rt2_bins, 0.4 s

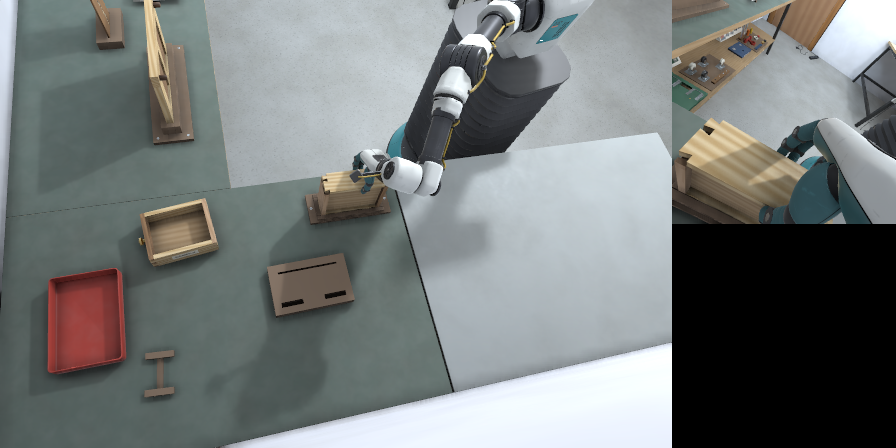R 297 -717 962, -2 -13 -99, -98 19 0, 54, tips 15 9 125, 24 78 125, 6 78 125, -10 42 57, -22 41 52. Base. Camera 797 -1139 2078, -32 25 -91, 38 92 11

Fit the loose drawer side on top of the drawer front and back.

0 127 128 127 128 128 128 150 128 128 128 128 128 128 128 128 128 128 128 128 128 128 128 128 128 128
